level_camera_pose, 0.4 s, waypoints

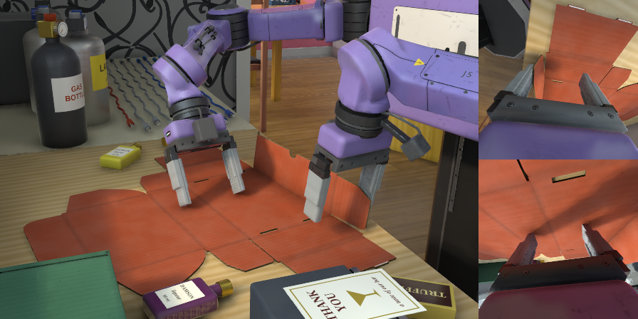R -44 369 813, 26 86 -44, 86 0 52, 89. L 147 338 707, -10 98 14, -85 -2 -52, 88. Base. Camera 1119, 0 36 93, 100 0 0
R489592453526586456586500552089 L537584427490598514415498448088 B500500500

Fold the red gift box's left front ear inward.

R489596453526587457585500552090 L519587424491598515432505427088
